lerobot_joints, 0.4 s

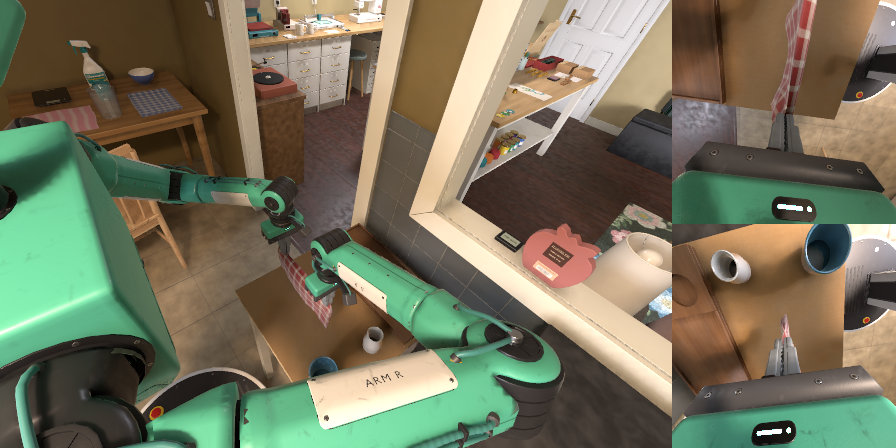R joints 85 24 -112 110 -103 70 -1, 468 -50 158, 0 0 -100, -100 -1 0, 2. L joints 33 34 -50 118 50 -107 -30, 464 161 157, 1 -1 -100, -100 0 -1, 2. Torso joints 740. Base. Camera 198 -358 855, 46 53 -71, 80 -60 8
{"right_j1.pos": 85.3, "right_j2.pos": 23.8, "right_j3.pos": -111.8, "right_j4.pos": 110.3, "right_j5.pos": -103.3, "right_j6.pos": 69.8, "right_j7.pos": -0.8, "right_grip.pos": 2, "left_j1.pos": 33.4, "left_j2.pos": 34.5, "left_j3.pos": -50.2, "left_j4.pos": 117.6, "left_j5.pos": 49.6, "left_j6.pos": -107.0, "left_j7.pos": -30.3, "left_grip.pos": 2, "t1.pos": 739.9, "forward.pos": 0.0, "left.pos": 0.0, "turn_left.pos": 0.0}

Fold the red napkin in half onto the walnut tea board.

{"right_j1.pos": 85.6, "right_j2.pos": 23.8, "right_j3.pos": -111.6, "right_j4.pos": 110.4, "right_j5.pos": -102.8, "right_j6.pos": 70.2, "right_j7.pos": -0.9, "right_grip.pos": 0, "left_j1.pos": 34.3, "left_j2.pos": 34.9, "left_j3.pos": -50.7, "left_j4.pos": 117.8, "left_j5.pos": 50.5, "left_j6.pos": -107.2, "left_j7.pos": -29.7, "left_grip.pos": 4, "t1.pos": 740.5, "forward.pos": 0.0, "left.pos": 0.1, "turn_left.pos": 0.0}
